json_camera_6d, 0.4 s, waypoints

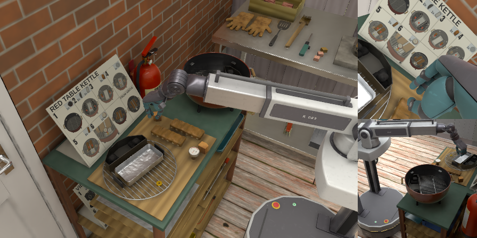R -101 -15 1311, 3 72 70, -86 -34 38, 13, tips 15 33 122, 24 62 123, 6 62 123, -9 32 78, -18 32 70. Base. Camera 1981, 1 -70 -71
{"arm": {"position": [-0.101, -0.015, 1.311], "rotation": [-0.508, 0.611, -0.607, -0.861, -0.336, 0.382], "gripper": 0.013, "thumb": [0.015, 0.033, 0.122], "index": [0.024, 0.062, 0.123], "middle": [0.006, 0.062, 0.123], "ring": [-0.009, 0.032, 0.078], "little": [-0.018, 0.032, 0.070]}, "base": [0.000, 0.000, 0.000]}

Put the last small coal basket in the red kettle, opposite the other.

{"arm": {"position": [-0.206, 0.108, 1.305], "rotation": [-0.659, 0.535, -0.528, -0.750, -0.522, 0.407], "gripper": 0.014, "thumb": [0.015, 0.033, 0.122], "index": [0.024, 0.062, 0.123], "middle": [0.006, 0.062, 0.123], "ring": [-0.009, 0.032, 0.078], "little": [-0.018, 0.032, 0.070]}, "base": [0.000, 0.000, 0.000]}
